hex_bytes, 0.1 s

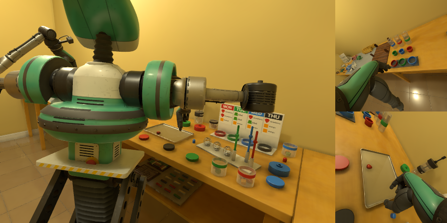R 82 325 912, 2 100 0, -10 1 99, 20, tips 15 22 124, 15 72 126, 6 44 74, -10 40 66, -22 39 59. L -542 68 981, 0 100 0, -15 0 -99, 96, tips 15 12 123, 21 -106 124, 4 -106 125, -13 -107 122, -28 -104 102. Base. Camera 408, 1 25 97, 100 -5 0

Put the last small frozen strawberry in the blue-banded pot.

8E18BB802813813743C93800800800800800800800800800800800800800800800800800800800800800000800800800800800800800800800800800800800800800800800800
